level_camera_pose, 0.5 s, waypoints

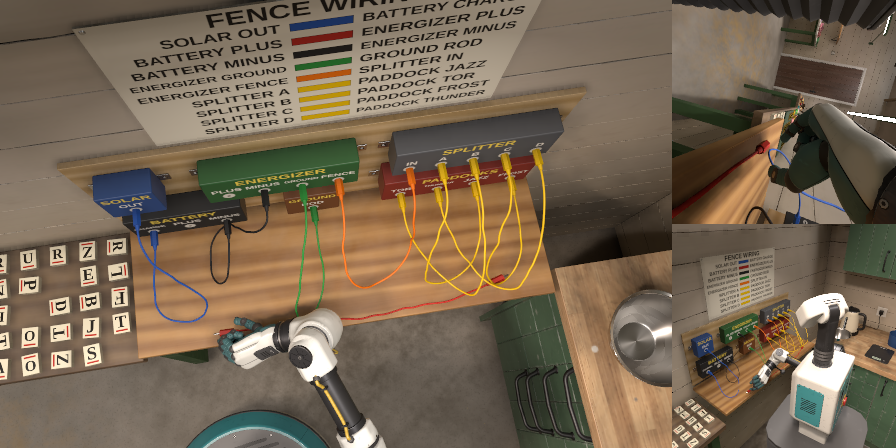R -218 1255 121, -67 55 50, -60 0 -80, 22, tips 15 21 124, 15 73 125, 6 44 74, -10 40 66, -21 39 59. Base. Camera 1293, 0 96 27, 100 0 0
R445814280433555550440500420022t500500500i500500500m500500500r500500500l500500500 B500500500

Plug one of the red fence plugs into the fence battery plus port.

R445820280433555550440500420022i500499500l501500499
